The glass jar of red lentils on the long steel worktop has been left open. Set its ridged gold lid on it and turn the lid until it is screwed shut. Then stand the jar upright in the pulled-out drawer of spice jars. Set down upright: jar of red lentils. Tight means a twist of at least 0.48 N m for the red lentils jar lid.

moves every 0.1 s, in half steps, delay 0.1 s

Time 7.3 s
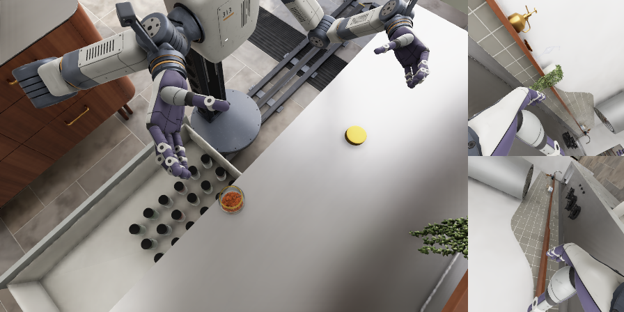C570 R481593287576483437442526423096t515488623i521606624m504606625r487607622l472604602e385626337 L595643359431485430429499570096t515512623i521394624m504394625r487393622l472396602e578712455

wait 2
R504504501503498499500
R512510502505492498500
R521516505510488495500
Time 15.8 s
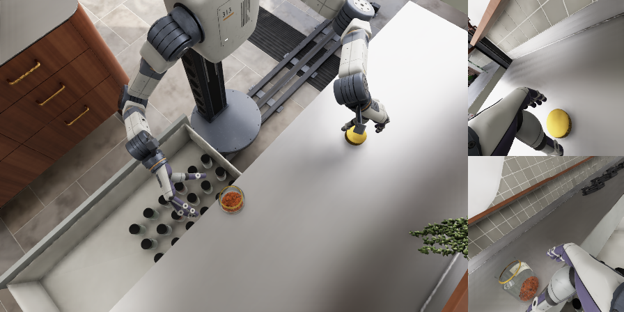C570 R465699288590541485484500401096t515488623i521606624m504606625r487607622l472604602e392721383 L593700341500600500400500502091t515506624i521400626m504400625r488399622l472400605e585665423

R573512492 L503538497e499512502
R573512492 L503540497e497518501
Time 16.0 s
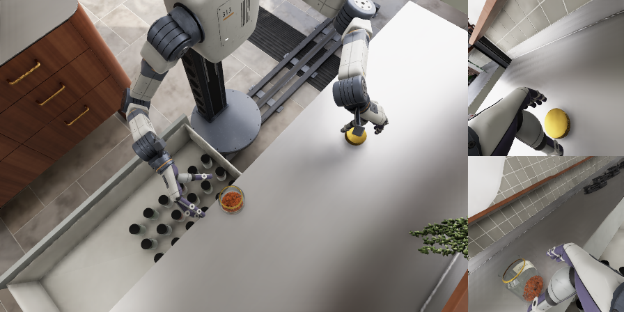C570 R472700287590541485484500401096t515488623i521606624m504606625r487607622l472604602e396723380 L593703341500600500400500502091t515506624i521400626m504400625r488399622l472400605e585666423

R569514490 L501536498
R565512491 L500534500
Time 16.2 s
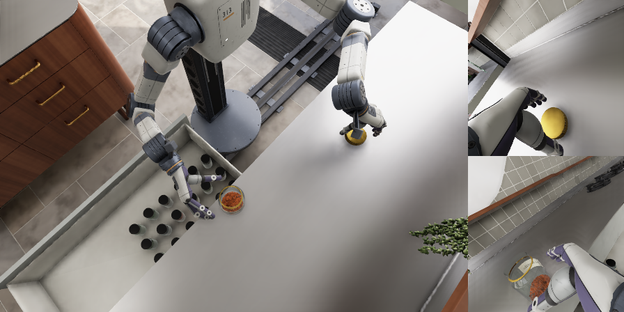C570 R479701286590541485484500401096t515488623i521606624m504606625r487607622l472604602e401725377 L594707341500600500400500502091t515506624i521400626m504400625r488399622l472400605e585668423

R551510493 L499528502
R536506494 L500518500
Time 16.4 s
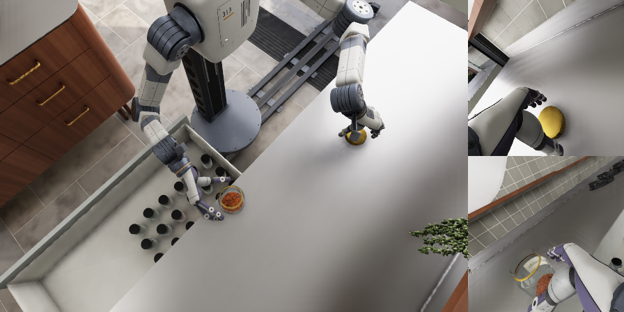C570 R485702285590541485484500401096t515488623i521606624m504606625r487607622l472604602e405727374 L593711341500600500400500502091t515506624i521400626m504400625r488399622l472400605e585670423

R518504498 L500508500
hold
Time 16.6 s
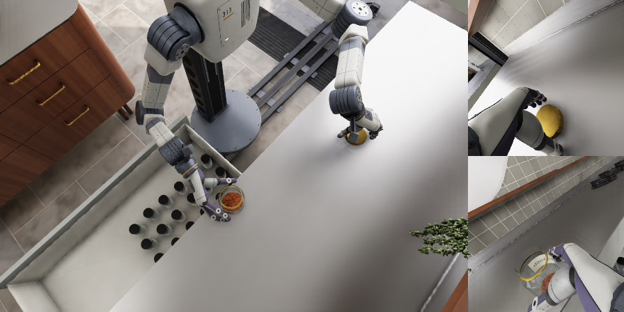C570 R488703284590541485484500401096t515488623i521606624m504606625r487607622l472604602e407728373 L594712341500600500400500502091t515506624i521400626m504400625r488399622l472400605e585670423

hold
hold
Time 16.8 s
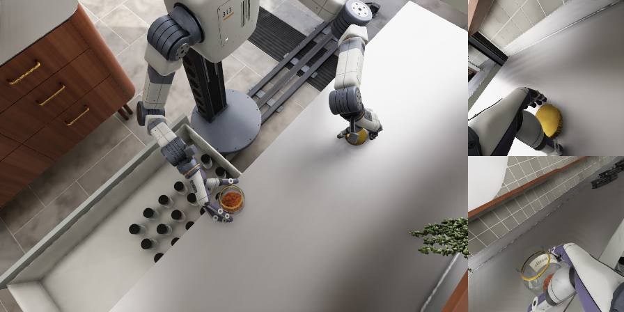C570 R488703285590541485484500401096t515488623i521606624m504606625r487607622l472604602e407728373 L593712341500600500400500502091t515506624i521400626m504400625r488399622l472400605e585670423

hold
Rt500505501i500495501m500495500r500495500l500497502 Lt500495500i500505500m500505500r500505500l500501500
hold
Ri500493501m500495500r500495500l500497502 Lm500505500r500505500l501500500
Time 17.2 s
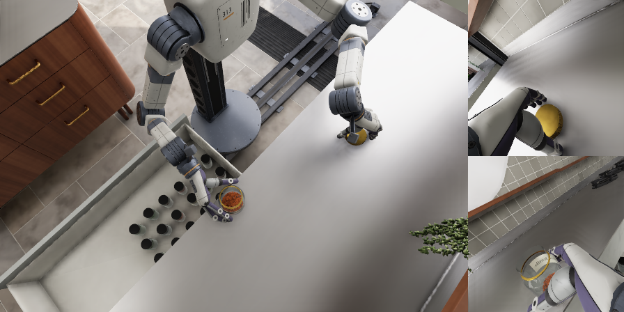C570 R488703285590541485484500401096t515491624i521603625m504604625r488604622l472603603e407728374 L593712341500600500400500502086t515504625i521403626m504403625r488402622l472401605e585670423

Rt500506500i500494500m500495500r500495500l500496502 Lt500496500i500504500m500505500r500505500l500505503
Rt500506500i500495500m500495500r500495500 Lt500496500i500504500m500505500r500505500l501516504
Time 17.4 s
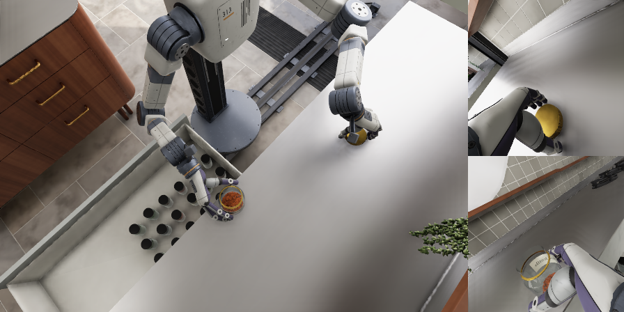C570 R488703285590541485484500401092t515493624i521599626m504601625r488601622l472601604e407728374 L593712341500600500400500502081t515501625i521406626m504405625r488405622l472401605e585670423

Rt500506500i500496500m500495500r500495500l500497501 Lt500496500i500504500m500505500r500505500l500501500
Rt500506500i500495500m500495500r500495500l500499501 Lt500496500i500504500m500505500r500505500l500502501
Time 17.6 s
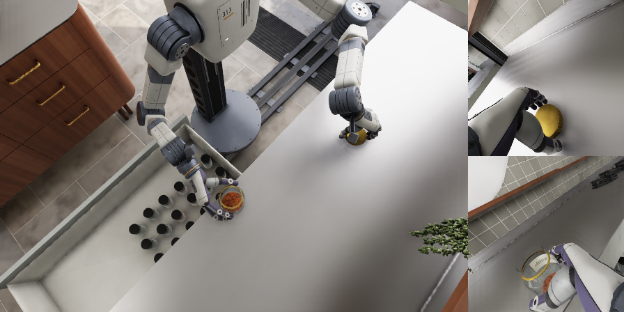C570 R488703285590541485484500401083t515498624i521595625m504598625r488598622l472598605e407728374 L593712341500600500400500502075t515499625i521409626m504409625r488408622l473411609e585670423

Rt500506500i500495500m500495500r500495500 Lt500496500i500504500m500505500r500505500l500508501
Rt500506500i500496500m500495500r500495500l501492503 Lt500496500i500504500m500505500r500505500l500511502
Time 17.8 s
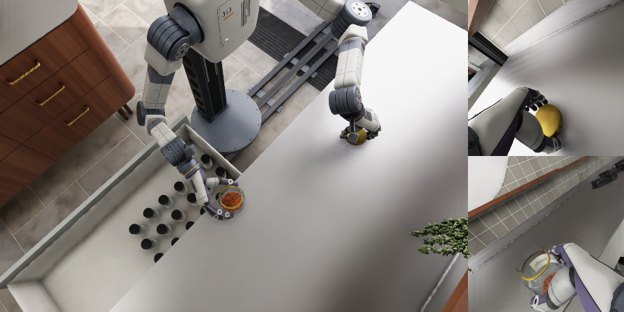C570 R488703285590541485484500401078t515501624i521592625m504595625r488595622l472598606e407728374 L593712341500600500400500502070t515497625i521411626m504412625r488411622l472407608e585670423

Rt500501500i500501500m500495500r500495500l500499500 Lt500496500i500504500m500505500r500505500
Rm500495500r500495500l500499501 Lt500496500i500504500m500505500r500505500l500504500
